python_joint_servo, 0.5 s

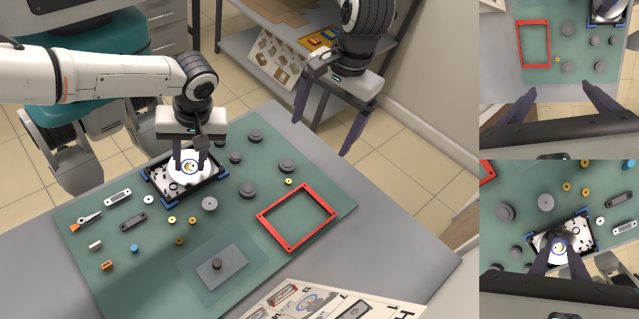R joints 99 4 -111 90 -74 71 -64, 386 35 39, -11 1 -99, -58 -81 6, 38. L joints 99 39 -97 78 97 -90 -48, 548 253 138, 0 0 -100, -100 -7 0, 112. Torso joints 349. Base. Camera 767 -222 634, -42 46 -78, 66 75 9
right.servo_j([1.727, 0.072, -1.934, 1.569, -1.287, 1.231, -1.118])
right.gripper.move(0.038)
left.servo_j([1.732, 0.689, -1.693, 1.360, 1.695, -1.576, -0.836])
left.gripper.move(0.112)
torso.move(0.349)
base.move(0.000, 0.000, 0.000)

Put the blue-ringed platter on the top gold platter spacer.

right.servo_j([1.720, 0.050, -1.929, 1.538, -1.283, 1.237, -1.125])
